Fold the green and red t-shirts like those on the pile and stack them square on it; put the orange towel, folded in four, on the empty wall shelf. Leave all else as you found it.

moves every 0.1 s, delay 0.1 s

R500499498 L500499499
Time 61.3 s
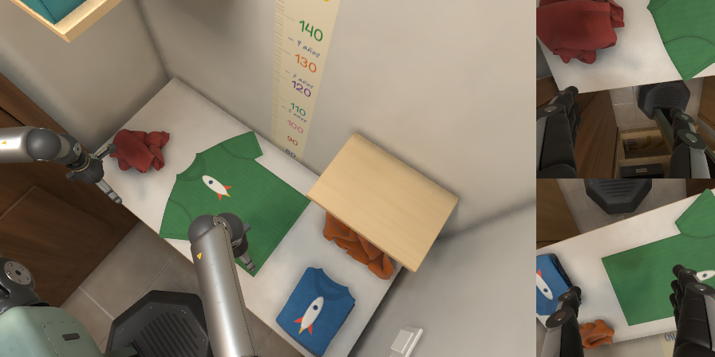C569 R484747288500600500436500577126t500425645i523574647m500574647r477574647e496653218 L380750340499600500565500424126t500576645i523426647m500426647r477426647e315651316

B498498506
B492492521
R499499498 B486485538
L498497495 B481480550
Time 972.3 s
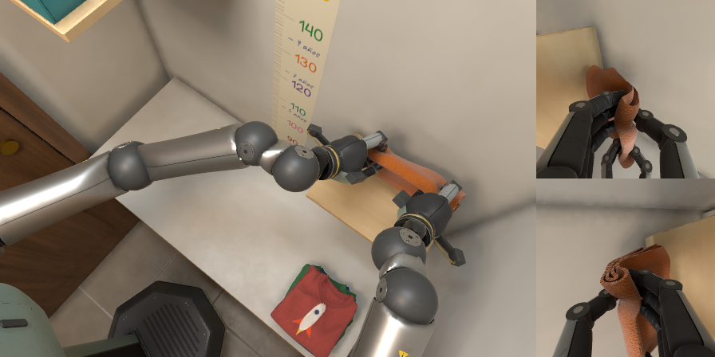C569 R591660300562553557458584467007t500488644i523508645m500514646r477509645e521637189 L562661324576553538540416537008t500513643i523492645m500487646r477491645e436661315

R505503512 L504502513
R506505515500501499500 L505504516500500499500
R506506513 L504504514
R503507508 L502506509
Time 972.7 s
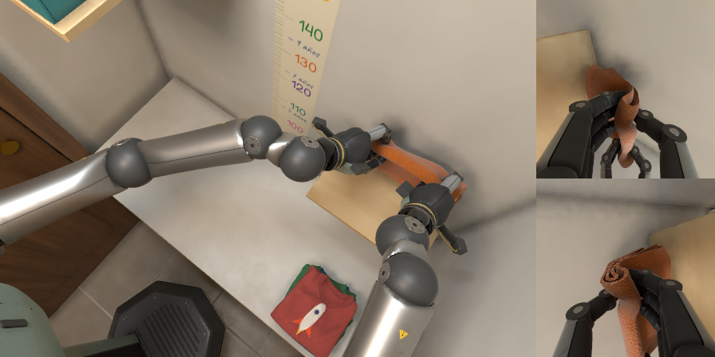C569 R594662306563553557458585467007t500488644i523508645m500514646r477509645e519636195 L565663329576552538540416537008t500513643i523492645m500487646r477491645e437658315

R500509503499500500500 L500507504500501500500
R499511499499500501500 L498509500
R497512497499500501500 L496513498499500501500
R496515496499501502500 L495515497499500502500
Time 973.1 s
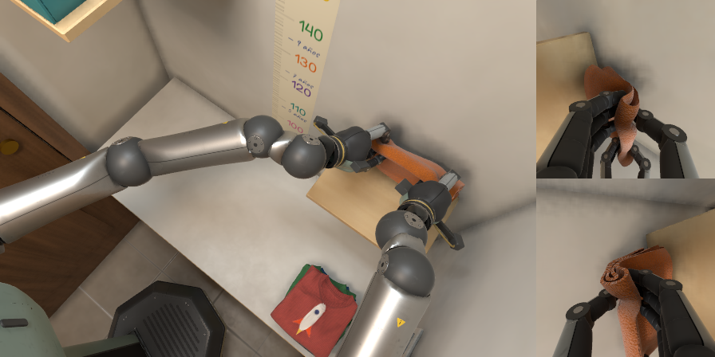C569 R595667307562554556457584466007t500488644i523508645m500514646r477509645e518638198 L565667331576553537540416537008t500513643i523492645m500487646r477491645e436659316

R495515495498501502500 L494515496498500502500
R495515495498500502500 L494515496498500503500
R494513494498500503500 L493514495498501504500
R494512493497500504500 L493512494497501504500
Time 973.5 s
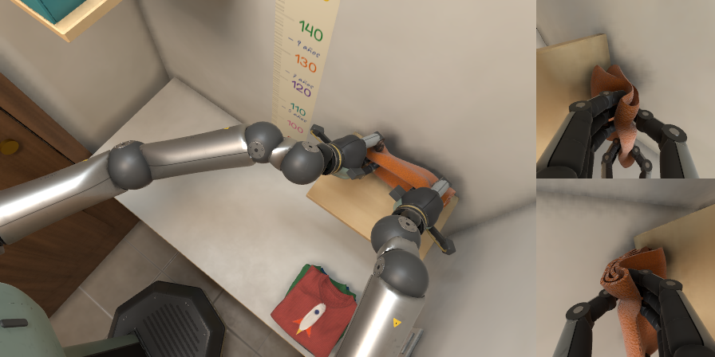C569 R593674306561558554455582464007t500488644i523508645m500514647r477509645e519640197 L564674329574557535544419539008t500512643i523492645m500487646r477491645e436661315

R493511492496500505500 L492510493497500505500
R493511491496500505500 L492510493497500505500
R493510491496500505500i500496499 L492510493496501505500
R493510491496500505500 L492509493496501505500
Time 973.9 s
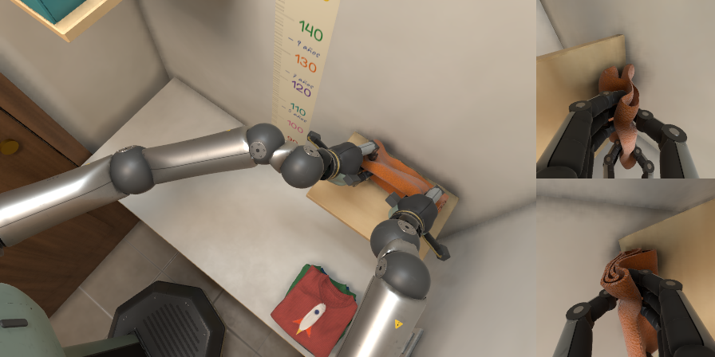C569 R591679303556565551449576459007t500489644i523508645m500514647r477509645e519641197 L562679326570564532550424542008t500512643i523492645m500487646r477491645e437663313

R493509492496500505500 L492509493496501505500
R493508493496500505500i500495498 L492509493497500505500
R493507493496500505500 L492508494497500505500
R493507493496501504500 L493507495496501505500
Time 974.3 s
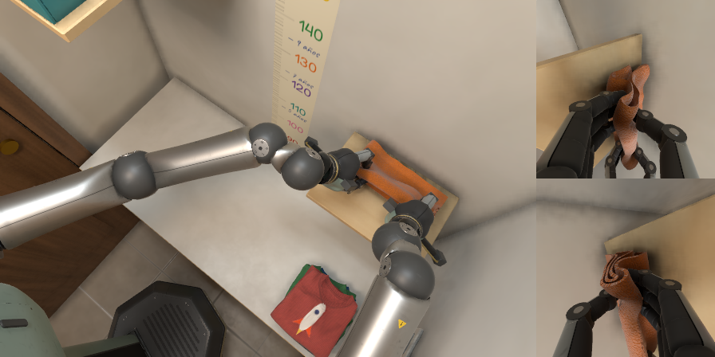C569 R589683300551572547444570455007t500489644i523508645m500514647r477509646e518640198 L559684323565570528555430546008t500512643i523492645m500487646r477491645e438663311

R494507494496501504500 L494507495496501505500e507496490
R495507494495500505500 L494506495497500505500
R495507494495500505500 L494506495497500505500
R495506495496500505500r500494498 L494505496497501505500
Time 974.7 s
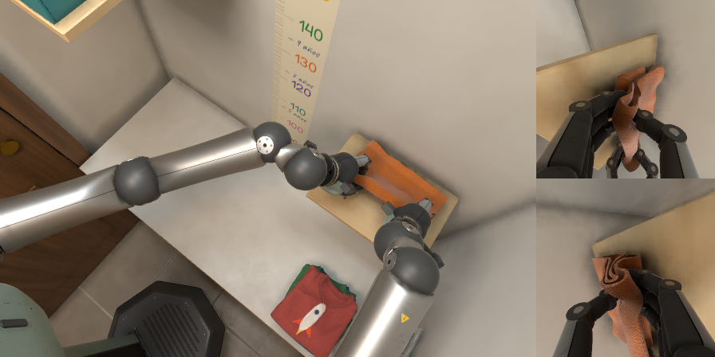C569 R587687297546578542440563451007t500489644i523508645m500514647r477509646e517639201 L558687321560576524561437549008t500512643i523492645m500486647r477491645e440663307

R495504495497500504500 L494504496497501504500
R496502496498500502500 L495502497498500503500
R497501497499500501500 L496500499499500502500
R497500498
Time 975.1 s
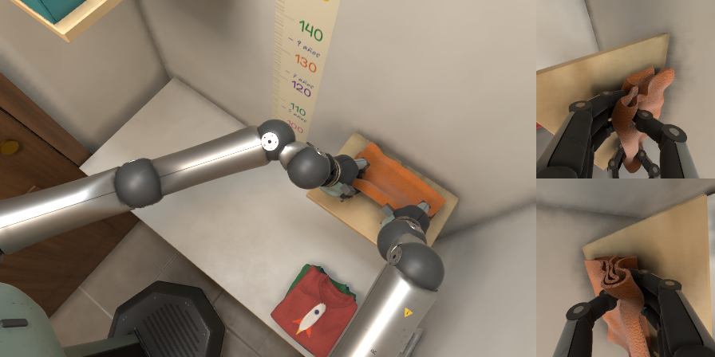C569 R586689296543581540437558448007t500489644i523508645m500515647r477510646e516638204 L556689319556580521564442550008t500512643i523492645m500486647r477491645e442661305

hold
L497499500
R498499499 L497498500
R498495498501501499500 L497494500500500499500
R498489498502501498500 L497489500501500497500
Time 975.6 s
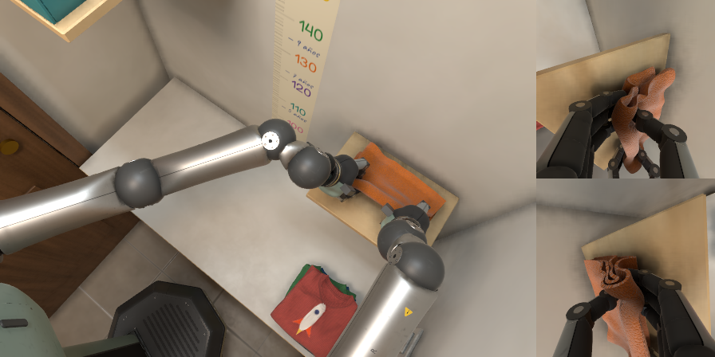C569 R586689296542581540437558448007t500489643i523508645m500515647r477510646e516638205 L556689319556581521565442550008t500512643i523492645m500486647r477491645e442660305

R499484499503500496500 L498483501503500495500
R500480501504500495500 L498480502504499494500
R501479503505500494500 L499479503504499494500
R502480504505500494500 L501480505504500494500
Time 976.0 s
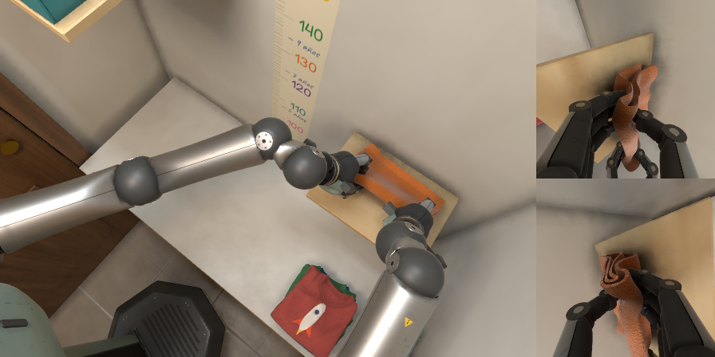C569 R586682297547577544440564452007t500489644i523508645m500514647r477510646e517637200 L557682320561575525560436548008t500512643i523492645m500486646r477491645e441662307

R502482504505501494500t500512495 L502480506504500493500
R503483505505501494500 L502482506504499493500
R504483507505500494500 L502483507504499494500
R505484507505500494500 L503483509504500494500
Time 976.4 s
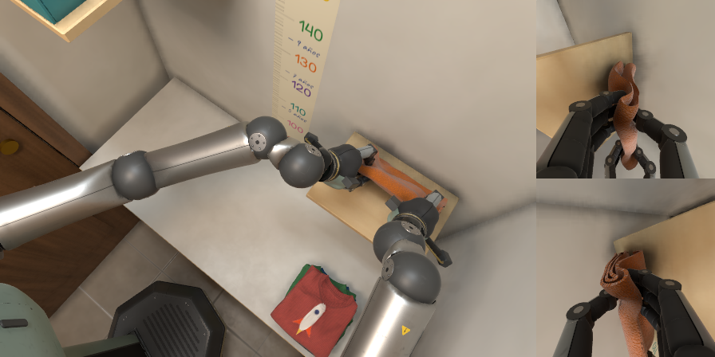C569 R588675299554569549446572457007t500489644i523508645m500514647r477509646e519637197 L559675322567568530553428544008t500512643i523492645m500487646r477491645e439661310

R506486508505501494500 L505485510504500493500
R508487511505501494500 L507486512504499493500
R509487513505500495500 L508487515504499494500
R510488514504500495500 L509487515504500494500
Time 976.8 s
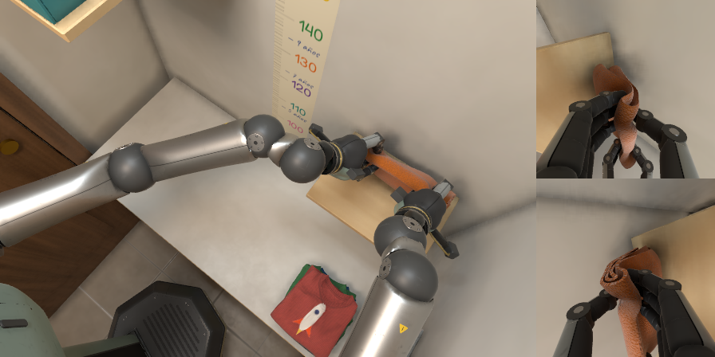C569 R592669304559561553452579462007t500489644i523508645m500514647r477509646e519637197 L563669327572560534546421541008t500512643i523492645m500487646r477491645e438659313

R508491512504500495500 L507490513504500494500
R505493509503500496500 L504493510
R502496504 L501495505501500498500
hold
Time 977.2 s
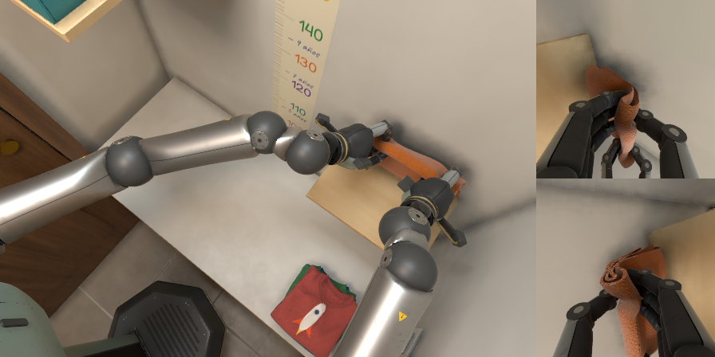C569 R596666309562555556457584466007t500489644i523508645m500514647r477509646e517637201 L567666333576554537541417537008t500512643i523492645m500487646r477491645e437656315

hold
hold
hold
hold
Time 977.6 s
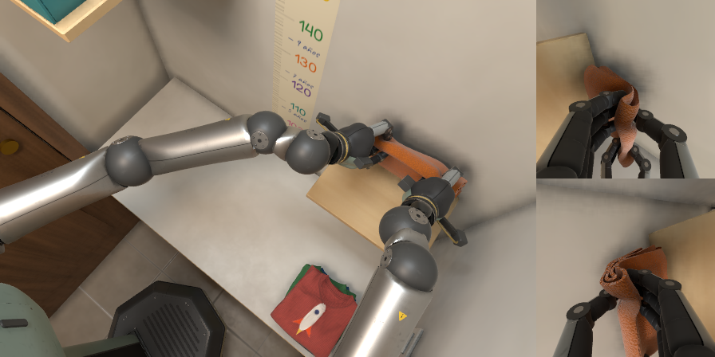C569 R596666309562555556457584466007t500489644i523508645m500514647r477509646e517637201 L567666333576554537541417537008t500512643i523492645m500487646r477491645e437656315

hold
hold
hold
hold
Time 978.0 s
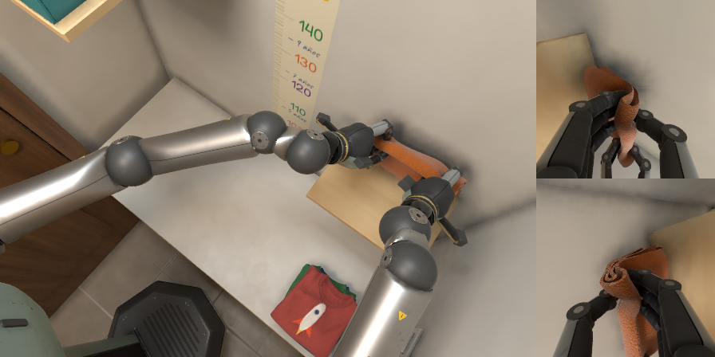C569 R596666309562555556457584466007t500489644i523508645m500514647r477509646e517637201 L567666333576554537541417537008t500512643i523492645m500487646r477491645e437656315

hold
hold
hold
hold
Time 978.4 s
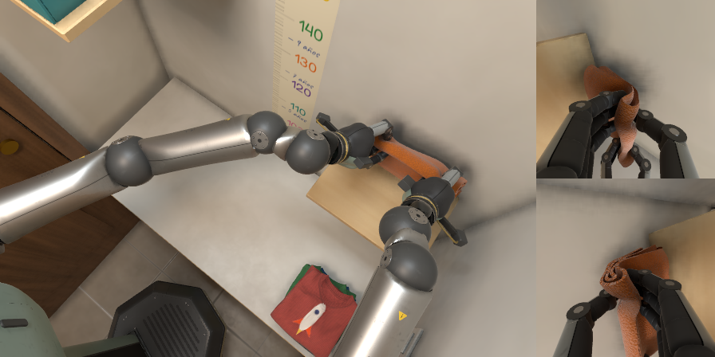C569 R596666309562555556457584466007t500489644i523508645m500514647r477509646e517637201 L567666333576554537541417537008t500512643i523492645m500487646r477491645e437656315

hold
R498501499 L497501500
R498505499499501501500 L497505500500500501500
R497508498499501502500 L497508499499500502500
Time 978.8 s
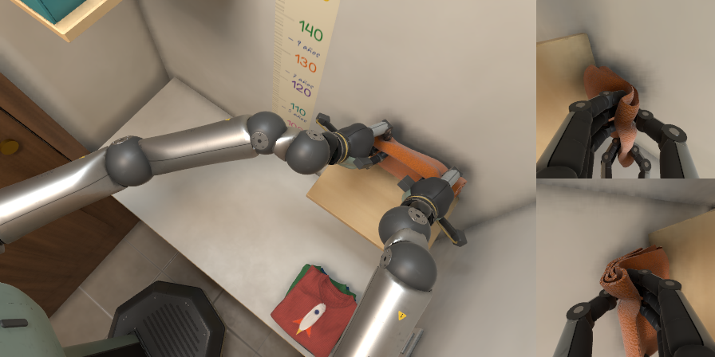C569 R596666309562555556457584466007t500489644i523508645m500514647r477509646e517637201 L567666333576554537541417537008t500512643i523492645m500487646r477491645e437656315

R497509497498500502500 L496509498498500502500
R496509495498500503500 L495508496498501503500
R495507494497500504500 L494506496498501503500
R493505493497500504500 L492504494497500504500
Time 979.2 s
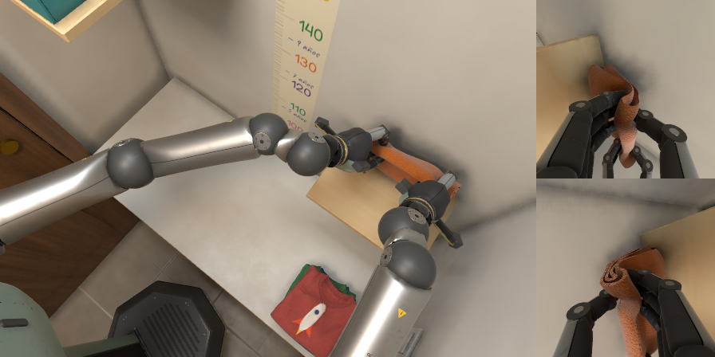C569 R595671308560559554454581463007t500489644i523508645m500514647r477509646e517637202 L566671332574558535545420539008t500512643i523492645m500487646r477491645e438657314

R492504491496500504500 L491504492497500505500
R491503489496500504500 L490503491497501505500
R491503489496500505500 L490502491497501504500
R491503489497501504500 L490503491497500504500e504501493
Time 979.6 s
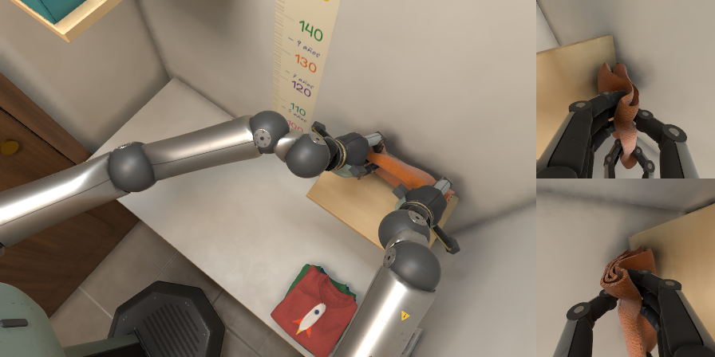C569 R593673305556565551449576459007t500489644i523508645m500514647r477509646e517636202 L563673328570564531550425542008t500512643i523492645m500487646r477491645e439657312

R492504490497501503500 L491504492497500504500e504503492
R492505490497500503500 L491505491498500503500e503502494
R492505490498500503500 L491505492498500503500e502501496
R492505491498500503500m500489496 L491505493498500503500
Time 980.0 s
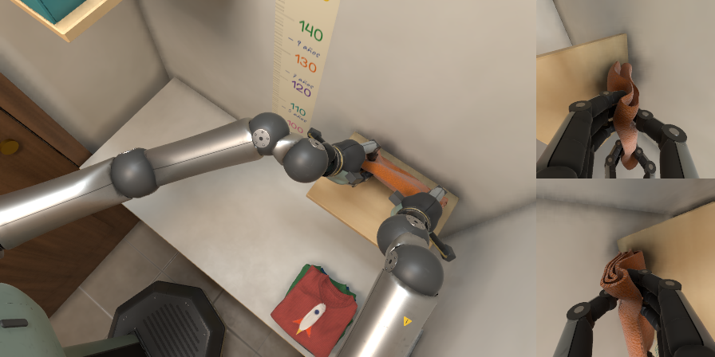C569 R590675301553570548446571456007t500489644i523508645m500514647r477509646e517636200 L560675324566569529554429545008t500512643i523492645m500487646r477491645e440659310

R493505491498500503500t500512494 L491505492498501503500
R493506491497500503500 L492506492498501503500
R493507491497501503500 L492507493498500503500
R493507492497501503500 L492507494498500503500
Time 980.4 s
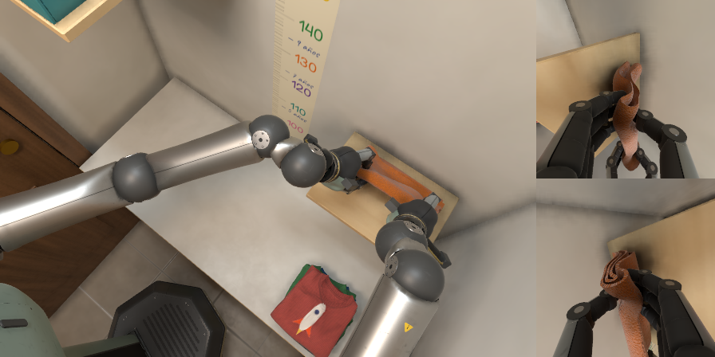C569 R587678297550574545443567453007t500489644i523508645m500514647r477509646e518636199 L557679321563573526558433547008t500512643i523492645m500487646r477491645e440661308

R493508492497500503500 L492507494498500503500
R493509492498500503500 L492507494498500503500
R494509493498500503500 L493508494497501503500
R494509493497500503500 L493509495497501503500
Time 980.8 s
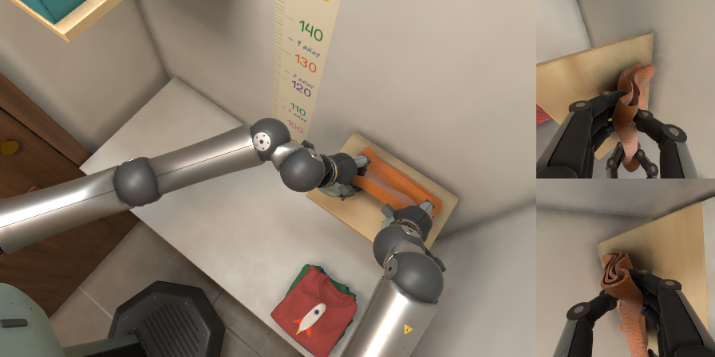C569 R585682294546577543440563451007t500490644i523508645m500515647r477509646e518637198 L555682318560577524561437549008t500512643i523492645m500486646r477491645e441662307

R494509494497500504500 L493509496498500504500
R495510496497500504500 L494510497498500504500
R496510496497500503500 L495509497497500503500
R496508496497500503500 L496508498497500503500
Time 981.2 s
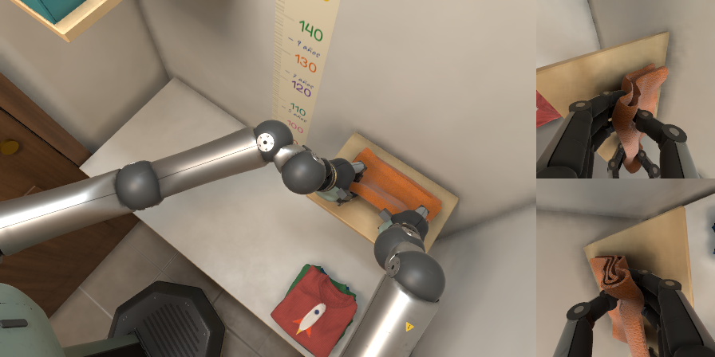C569 R583687293542582540437558448007t500490644i523508645m500515647r477510646e518638199 L554687316556580521564442550008t500512643i523492645m500486647r477491645e442662305

R497506497 L496505499
R498503498499501501500 L496502499500501501500
L497500500500500501500
hold
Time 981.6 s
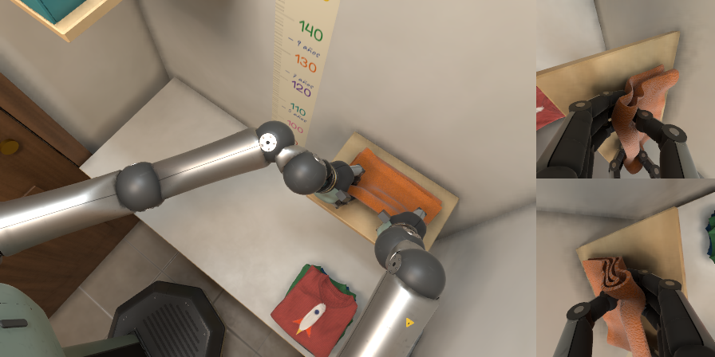C569 R583689292540583538435555447007t500490643i523508645m500515647r477510646e517638201 L553689315553582519566445551008t500512643i523492645m500486647r477491645e442662304

hold
R497502498t500511495 L496500500t500490496
R496503497t500507497i500498499m500491497r500496498 L495500499t500493498i500501500m500506498r500502499
R496503497t500499500i500504501m500497499r500502500 L495500499t500500501i500496501m500502499r500497500
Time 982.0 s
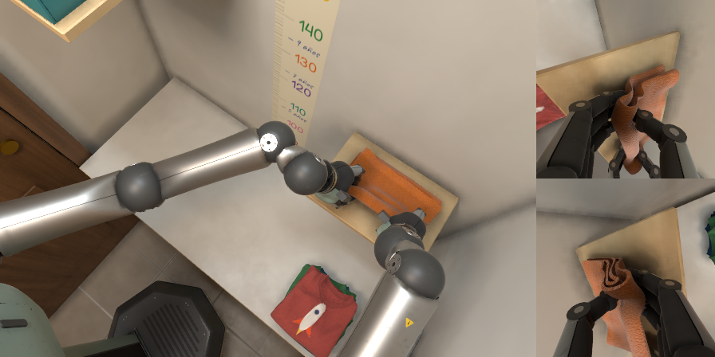C569 R582689292540583538435555447007t500490643i523508645m500515647r477510646e517638201 L553690315553583519566446552008t500512643i523492645m500486647r477491645e442662304

R496502497t500495501i500505501m500498499r500503500 L495500499t500505502i500493502m500499500r500494501
R496501496t500491502i500509501m500502499r500507501 L495499498t500508501i500490501m500496499r500491501
R495500496499500501500t500494502i500505501m500499499r500503501 L495499498t500505501i500495501m500499500r500496501
R495499497t500492501i500506500m500502499r500506500 L495499497499501500500t500507500i500495500m500496499r500495500
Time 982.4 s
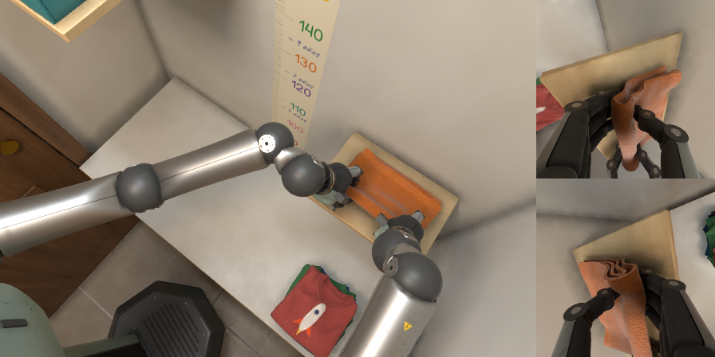C569 R582690290540584537435555447014t500484645i523515647m500516647r477515647e518639199 L552690314553583519566445551016t500517645i523484647m500483647r477484646e442663304

R494498498i500502500m500501499r500502500 L495499497t500504500i500498500m500498500r500498500
R494499498t500492500i500504500m500505499r500504500 L495498497499500501500t500505500i500495500m500496500r500496500
R495499498499500501500t500498500i500501500m500502500r500501500 L495498497t500501500i500498500m500498500r500498500
R495499497t500498500i500504500m500504501r500504500 L495498497t500504500i500495500m500495500r500496500
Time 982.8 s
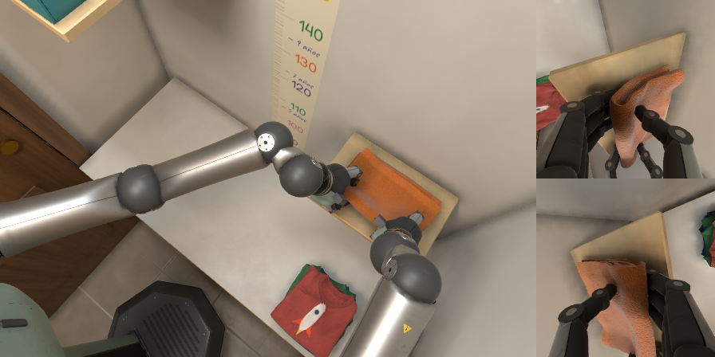C569 R580691289539584537434554447024t500477645i523519647m500519646r477519647e518639198 L551690313552583518567447552024t500522645i523480647m500480646r477480647e442663303

R495498498i500502500r500502500 L495499498t500501500i500498500m500498500r500498500
R495498498t500497500i500506500m500505500r500505500 L494499498t500504500i500495500m500495500r500495500
R495497498t500500499i500501500m500501500r500501500 L494498497499500501500t500501500i500499500m500499500r500498500
R495497497t500497500i500504500m500504500r500504500 L495497497t500505500i500496500m500496500r500496500
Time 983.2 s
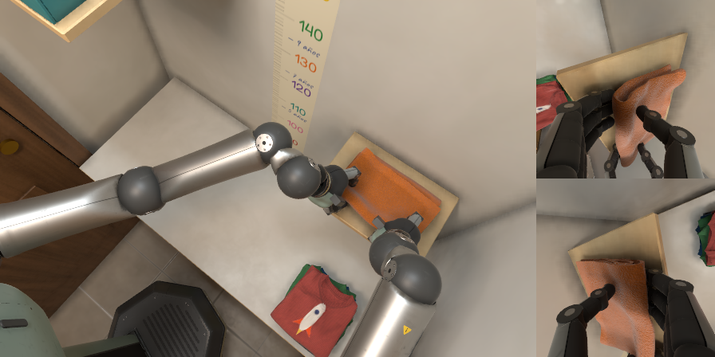C569 R579690288539585536434553447029t500475645i523523647m500523647r477522647e518639197 L549690312552583518567447552031t500525645i523476647m500476647r477476647e442664303

R495497497t500499500i500501500m500501500r500501500 L496497497t500502500i500499500m500499500r500499500
R495498497499500501500t500496500i500504500m500504500r500504500 L495497497t500505500i500496500m500496500r500496500
R496497498t500499500i500501500m500501500r500501500 L495497498t500501500i500499500m500499500r500499500
R496496498t500496500i500504500m500504500r500504500 L495497498t500504500i500496500m500496500r500496500
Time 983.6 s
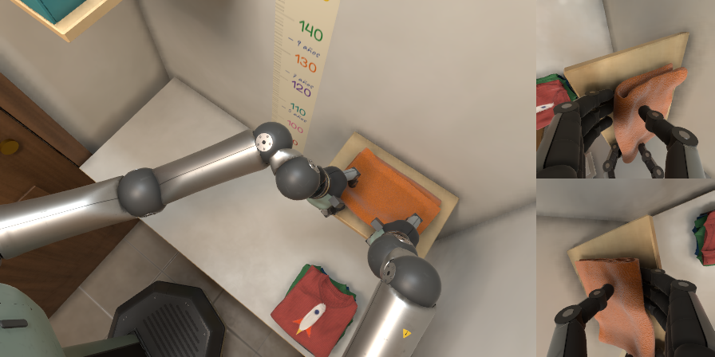C569 R578690287538585535434552446034t500473645i523525647m500525647r477525647e519639196 L549689311551584517567448552037t500528645i523473647m500473647r477473647e442664302

R495497498t500499500i500501500m500501500r500501500 L494497498500500501500t500501500i500499500m500499500r500499500
R495497497t500496500i500504500m500504500r500504500 L495497498t500504500i500496500m500496500r500496500
R495497497t500499500i500501500m500501500r500501500 L495497497t500501500i500499500m500499500r500499500
R495497498t500496500i500504500m500504500r500504500 L495497497t500504500i500496500m500496500r500496500
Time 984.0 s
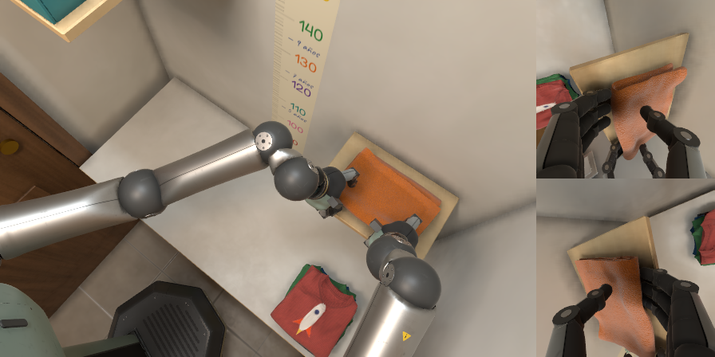C569 R577689286538585535433552446039t500471645i523528647m500528647r477528647e519639195 L547688310551584517568448552043t500531645i523471647m500471647r477471647e443664301

R496497498t500499500i500501500m500501500r500500499 L495497498t500501500i500499500m500499500r500499500
R496497498t500496500i500504500m500504500r500504500 L495497498t500505500i500496500m500496500r500496500
R496497498t500493500i500506500m500506500r500506500 L495497498t500507500i500493500m500493500r500493500
R496498499t500490500i500509500m500509500r500510500 L496497498t500510500i500490500m500490500r500490500
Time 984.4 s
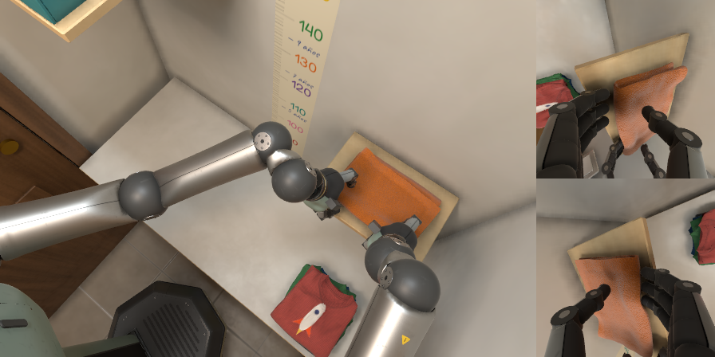C569 R576688285538585535434552446045t500468645i523531647m500531647r477531647e519638194 L546687309551584517568448552048t500534645i523468647m500468647r477468647e443664300

Rt500488500i500511500m500511500r500511500 Lt500512500i500489500m500489500r500489500
Rt500489500i500511500m500511500r500511500 Li500491500m500491500r500491500
Rt500492500
hold
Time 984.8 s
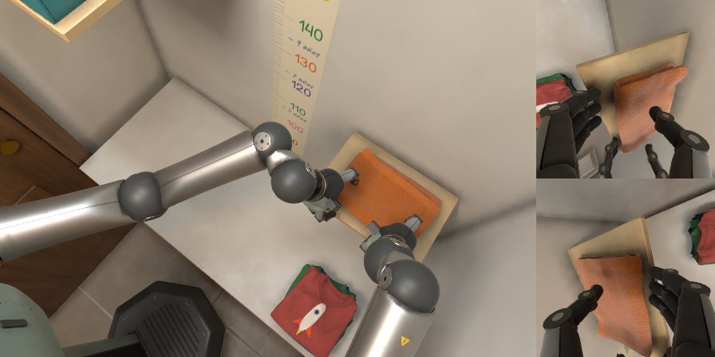C569 R576688285538585535434552446068t500456645i523543647m500542647r477543647e519638194 L546687309551584517568448552071t500545645i523456647m500456647r477456647e443664300

hold
Rm500503500 L496499500
R497499500 L495499501
Rm500504500
Rm500504500
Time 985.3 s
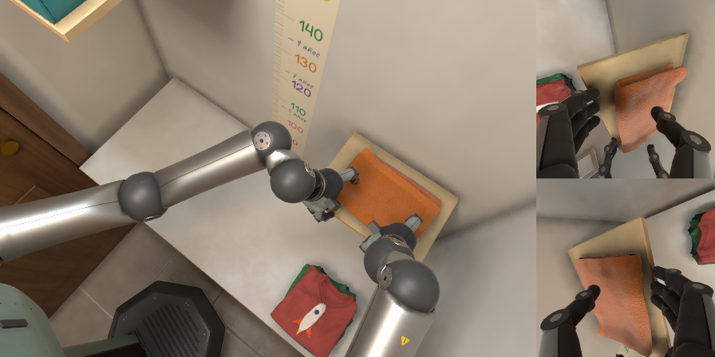C569 R576688285538586535433552446072t500454645i523545647m500544647r477545647e519638194 L546687309551584517568448552074t500546645i523455647m500455647r477455647e443665300

Rm500502500
Rm500499500
Li500499499 B497500502
Li500498499 B487499509
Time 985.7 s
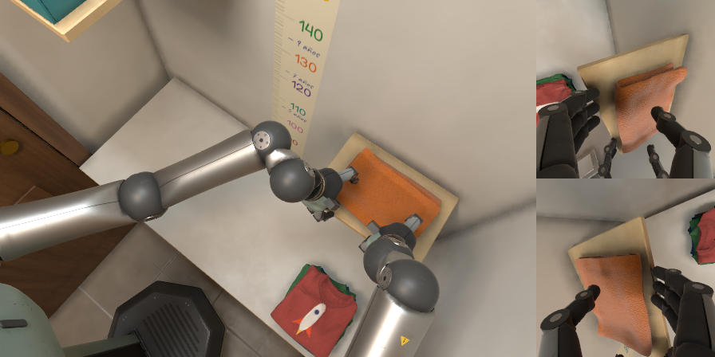C569 R576688285538586535433552446075t500454645i523545647m500547647r477545647e519638194 L546687309551584517568448552074t500546645i523455647m500455647r477455647e443665300

L496498499 B472497518
Rr500504500 B459495527
Rr500507500 Li500494501 B449494534
Rr500502500 Li500498501 B443494538
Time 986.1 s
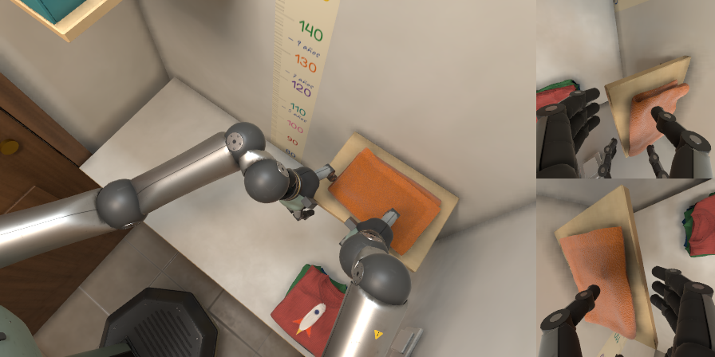C569 R561688288535586537437551442074t500453645i523545647m500546647r477545647e512638193 L530688311549585521565449556074t500546645i523455646m500455647r477455647e431665295

R496498499 Li500500501 B441494538
Li500502500 B443493537
B449494534
B460495528
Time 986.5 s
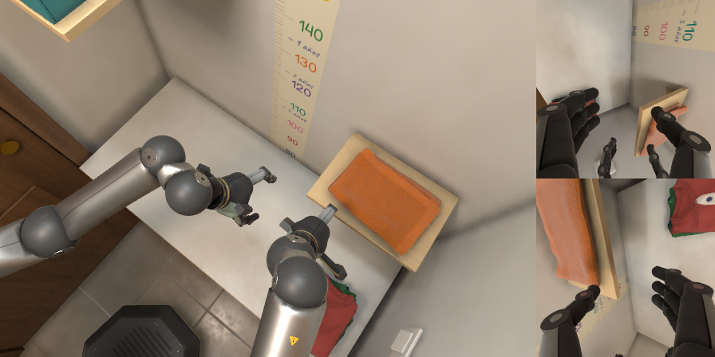C569 R530687290531585542444552435075t500453645i523545647m500546647r477546647e495639190 L497687308547584526557448563074t500546645i523454647m500455647r477455647e402665282

B473497519
B485498510
hold
hold
